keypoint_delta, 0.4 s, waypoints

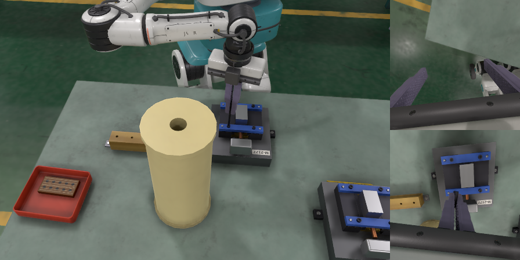R 99 642 625, 0 100 0, 95 0 -32, 4. L 606 496 811, 0 100 0, -94 0 -34, 128. Base. Camera 790, 0 76 65, 100 0 0

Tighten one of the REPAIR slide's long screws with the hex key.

R503505497514499510486499490 L500500500 B500500500
